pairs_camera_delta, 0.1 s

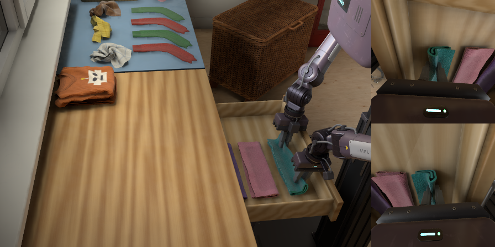R 360 76 1521, -14 84 52, 98 3 21, 9. L 384 187 1392, -18 66 73, -98 -4 -20, 16. Base. Camera 1717, 3 -76 -65

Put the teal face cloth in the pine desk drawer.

R: position x=+1 y=-2 z=-2 rotation rx=+0.1 ry=+0.6 rz=-0.7 grip=+13 | L: position x=+0 y=-2 z=-1 rotation rx=-0.2 ry=+0.4 rz=-1.0 grip=+8 | base forward=+0 left=+0 turn_left=+0.0
